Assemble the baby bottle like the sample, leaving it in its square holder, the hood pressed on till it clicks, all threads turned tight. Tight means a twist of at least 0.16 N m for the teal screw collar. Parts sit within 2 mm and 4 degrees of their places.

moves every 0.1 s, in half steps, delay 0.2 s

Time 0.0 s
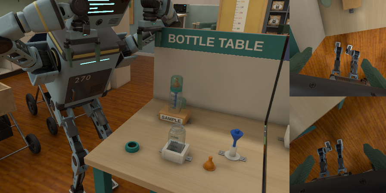C524 R439563474500600500424500436110e371533450 L507560536499600501424500435110e540532599

hold
B497498503
B490491509
B480483518
B472475526
B467470531
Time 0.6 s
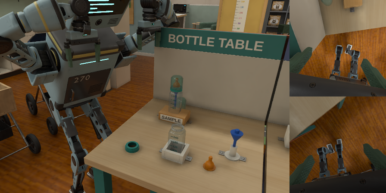C524 R438563475499600500425499433110e369533450 L504560539499600501426500433110e534532604

B465469532
B466470531
B472475527
B479481521
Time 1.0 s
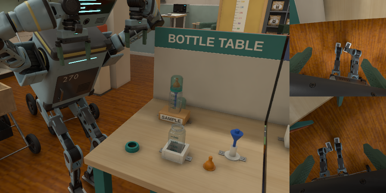C524 R425563482500600500433500426110e362533449 L484560552499600500433500426110e511532618

B488490512
B497496505
B504497506
B508493513
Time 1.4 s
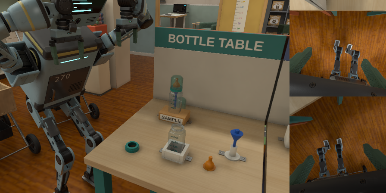C524 R423563483500600500435500424110e359533449 L479560555500600500436500423110e501532624

B510488521
B513483529
B517479537
B520476543
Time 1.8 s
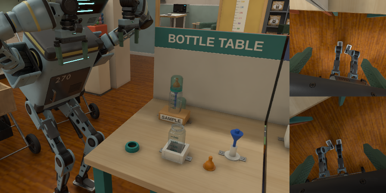C524 R430563479500600500441500419110e368533442 L481560555499600500442500419110e498532625

B523473549
B525471554
B527469558
B529467561
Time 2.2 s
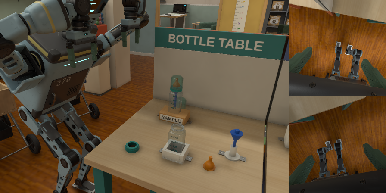C524 R443563474500600500452500412110e389533427 L484560556499600500453500412110e491532627

B531465564
B532465565
B532465565
B531465565
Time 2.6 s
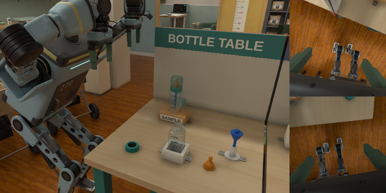C524 R464563469500600500470500405110e419533412 L488560557499600500471500404110e481532629

B530466564
B529467562
B528468559
B526470555
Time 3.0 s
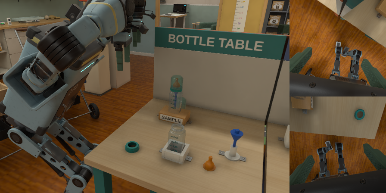C524 R485563468500600500489500401110e452533404 L492560560499600500490500401110e471532629

B524473550
B521476544
B518479538
B514482532
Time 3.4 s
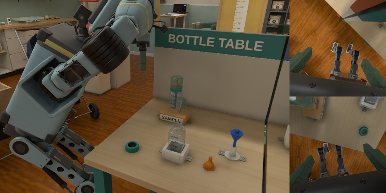C524 R502563471500600500505500400110e480533402 L494560562499600500505500400110e463532627

B511487524
B508491516
B504495509
hold
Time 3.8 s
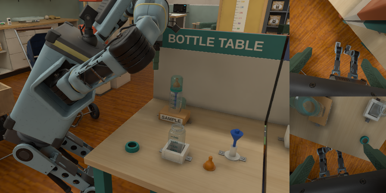C524 R511563473500600500513500401110e493533403 L496560564499600500514500401110e459532625

hold
hold
hold
hold
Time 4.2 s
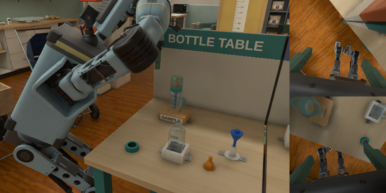C524 R511563474500600500513500401110e494533403 L495560564499600500514500401110e459532625

R513506490500502497500
R530512479501504496460
R551520464501504496460
R571528450501504493460
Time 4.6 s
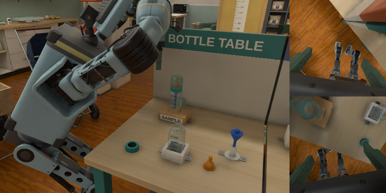C524 R514564471502600500512500401109e494535401 L495560564499600500514500401110e459532625

R580532441500506492460
R581534440500506492460e495532469
R581532443500504492500e493526473
R582532444501504490500e496526479
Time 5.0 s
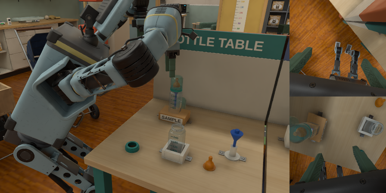C524 R532572457507600500507500400044e494542395 L495560564499600500514500401110e459532625

R583532441501506490500e499528482
R583530441500506492500e500526486
R583530441499506490500e503522492
R584532443500506489500e503518494
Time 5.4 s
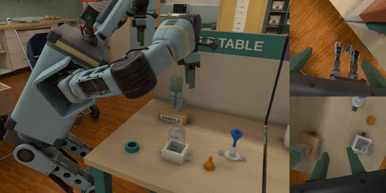C524 R550579444513599500503500400040e493548391 L495560564499600500514500401110e459532625

R581532443501506490500
R583532441500506492500
R581538443500504492500
R578544445500504492500
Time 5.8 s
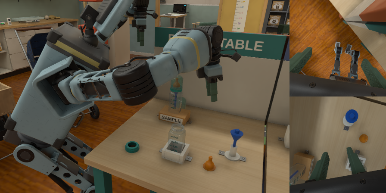C524 R567587431519598500499500400040e495552390 L495560564499600500514500401110e459532625

R570552451500504492500
R558558459499504493500
R537554478500502494500
R514540494
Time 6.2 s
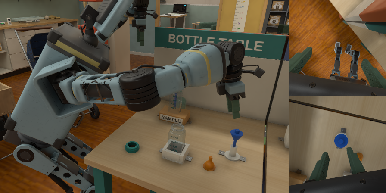C524 R581599421523597499496500400040e498558392 L495560564499600500514500401110e459532625

R503520500
hold
hold
R499500501
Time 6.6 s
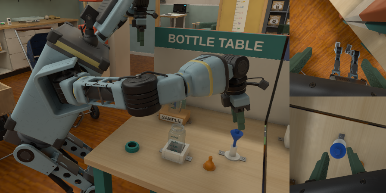C524 R582603421524597499496500400040e498561392 L495560564499600500514500401110e459532625

hold
R500508500
R499522501
R499532501
R501530501
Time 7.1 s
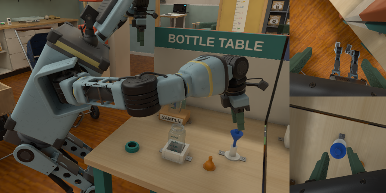C524 R581605421524597499496500400040e498561391 L495560564499600500514500401110e459532625

R503522500
hold
R501502499
R501500499500500500472
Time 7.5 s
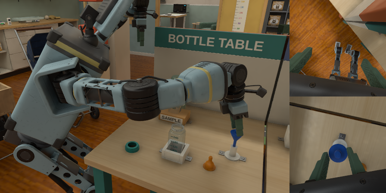C524 R582610421524597499496500400040e498563391 L495560564499600500514500401110e459532625

R500500500
hold
hold
hold
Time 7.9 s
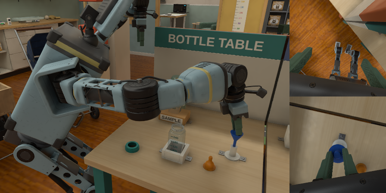C524 R582610421524597499496500400015e498563391 L495560564499600500514500401110e459532625

hold
R500484500e500486503
R500464500
R500444500
R499434501
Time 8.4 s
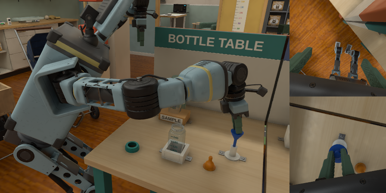C524 R582606421524597499496500400015e498561391 L495560564499600500514500401110e459532625

R487434501
R472440503
R449440502
R432434505
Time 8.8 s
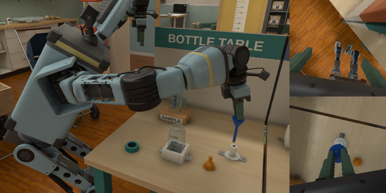C524 R579592421524597499496500400015e497556391 L495560564499600500514500401110e459532625

R421436505
R417440506e459478467
R415448505
R411454504
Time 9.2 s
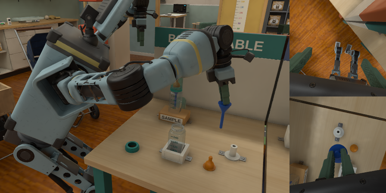C524 R563578422525597499496500400015e488552384 L495560564499600500514500401110e459532625

R407464502500500503500
R402476501
R404498499
R411518498
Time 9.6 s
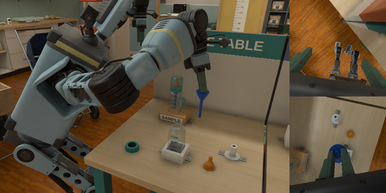C524 R540570423525597499496500400015e479551377 L495560564499600500514500401110e459532625

R443532497
R477534500
R496524501
hold
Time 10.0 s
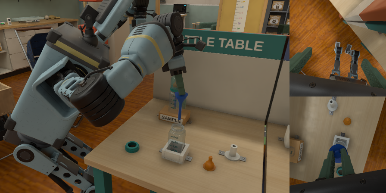C524 R530575423525597499496500400015e472556371 L495560564499600500514500401110e459532625

hold
hold
R497516497
R494536497
R497558497
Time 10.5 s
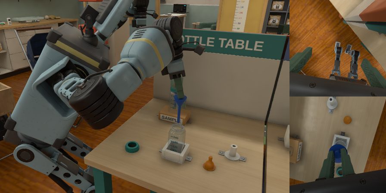C524 R530577422524597499496500400015e472557371 L495560564499600500514500401110e459532625

R499574499501500501500
R500580500
R499576501
R499560501
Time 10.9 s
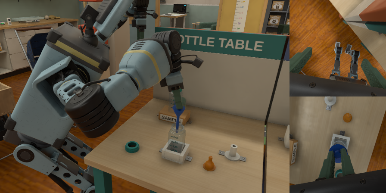C524 R529590422524597499496500400015e469564368 L495560564499600500514500401110e459532625

R500540500
R500526500
R500518500
R500510500
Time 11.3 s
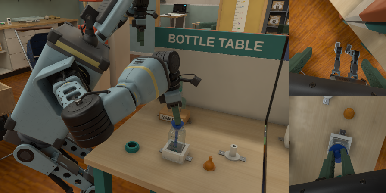C524 R529602422524597499496500400015e467567367 L495560564499600500514500401110e459532625

hold
hold
R499504499500500500525
hold
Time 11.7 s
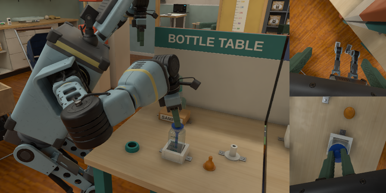C524 R529603422524597499496500400015e467567367 L495560564499600500514500401110e459532625

hold
hold
hold
hold
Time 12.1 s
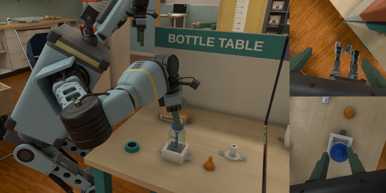C524 R529603422525597499496500400040e467567366 L495560564499600500514500401110e459532625

R501488499
R501468499
R504448499500510503500
R506438494500520506518
R514442489501528507500e525472517
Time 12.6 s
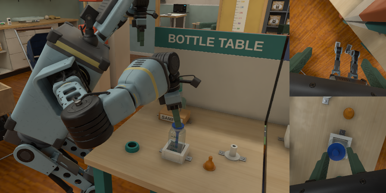C524 R530597422524597498492500400040e469565367 L495560564499600500514500401110e459532625

R524446482501534507500e524468519
R536456476501536507500
R543466472501534507500
R551480466501534507500
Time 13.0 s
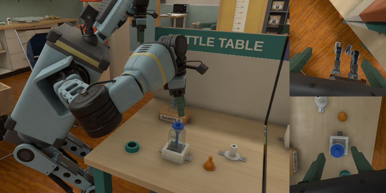C524 R534585418517598495469500405058e474559371 L495560564499600500514500401110e459533625

R554498464503536506500
R555524465504536507500
R554546467504534507500
R548564472504534504500
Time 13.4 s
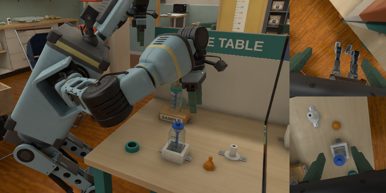C524 R544583412511599493448500415058e480558376 L495560564499600500514500401110e459532625

R538580479506534506500
R528590486506534506500
R521592490507534504500e506524500
R511588494507534504500e500520497
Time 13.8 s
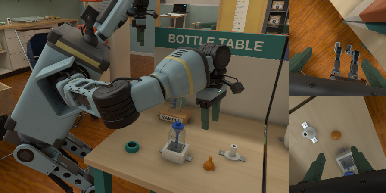C524 R554601406503600496425499434058e484563377 L495560564499600500514500401110e459532625

R506580497506534503500
R503564500504522501500
R500546500503510500500
R499524501
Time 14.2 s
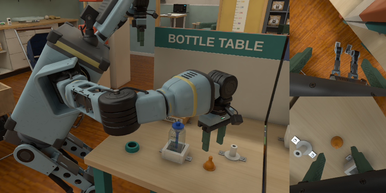C524 R556617405500600499413499451058e485567377 L495560564499600500514500401110e459532625

R499506501500502500500
hold
hold
R500514503
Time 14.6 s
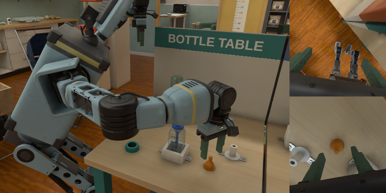C524 R556622405500600500411500454058e484569377 L495560564499600500514500401110e459532625

R500530506
R500544506
R501550504
R500544503
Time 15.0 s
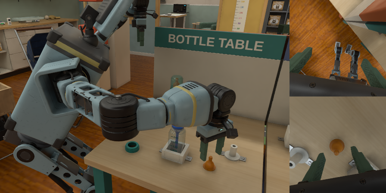C524 R556627406500600500411500454058e485570377 L495560564499600500514500401110e459532625

R501528501
R500512500
R500504500
hold
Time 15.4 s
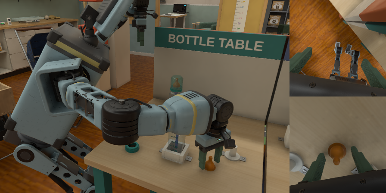C524 R556634406500600500411500454058e485573377 L495560564499600500514500401110e459532625

R500500500500498500468
hold
hold
hold
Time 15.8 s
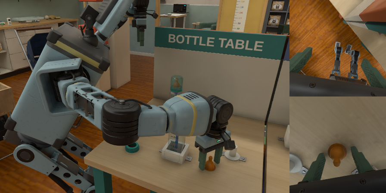C524 R556634406500600500412500453050e485573377 L495560564499600500514500401110e459532625

hold
hold
hold
hold
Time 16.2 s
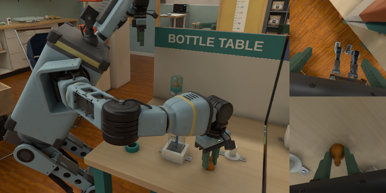C524 R556634406500600500412500453027e485573377 L495560564499600500514500401110e459532625

R500484500
R499462501500500500497
R494434506500500500496
R487414510500500500509e492468497 Le500498500
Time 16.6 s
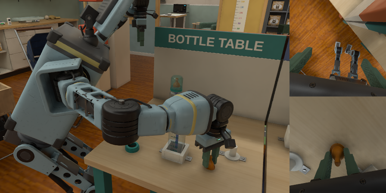C524 R556630406500600500412500453027e485572377 L495560564499600500514500401110e459532625

R477402517
R472404522
R466406525
R460410528
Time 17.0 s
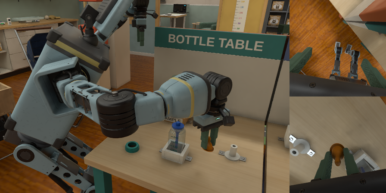C524 R551608411500600500412500453027e483565376 L495560564499600500514500401110e459532625

R450418532
R437430536501502501500
R425462538e475486486
R422492535
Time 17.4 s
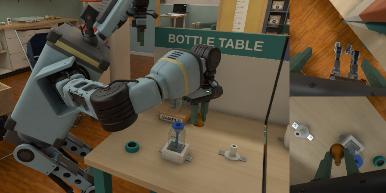C524 R541592417501600500411501454027e481561375 L495560564499600500514500401110e459532625

R446518522
R476530510
R494524503
hold
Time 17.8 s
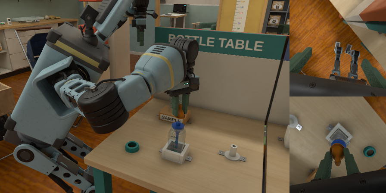C524 R529594422501600500411501454027e476561372 L495560564499600500514500401110e459532625

hold
hold
R500512500
R501524501500498503500
R501526501
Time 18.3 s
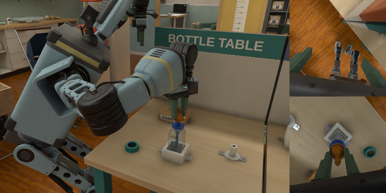C524 R529595422500600500411500454027e475562372 L495560564499600500514500401110e459532625

R501522501500500500500
R500520500
R499520499
hold
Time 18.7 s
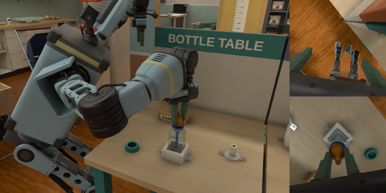C524 R529601422500600500411500453028e475564371 L495560564499600500514500401110e459532625

R500504500
hold
hold
R500502500500500500528
